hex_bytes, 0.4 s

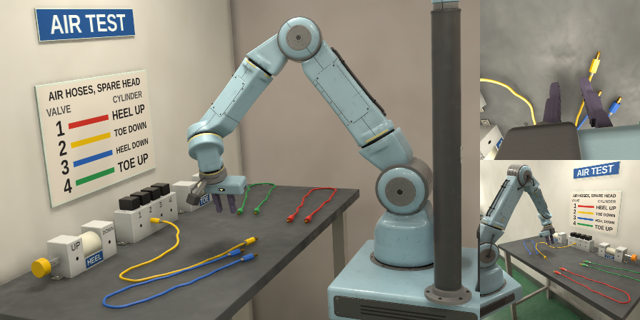R -79 430 1541, 12 95 30, 93 1 -38, 27. Base. Camera 1346, -1 20 98, 100 7 0

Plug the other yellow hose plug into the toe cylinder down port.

79D9C68A46E27F6B2A9FA800800800
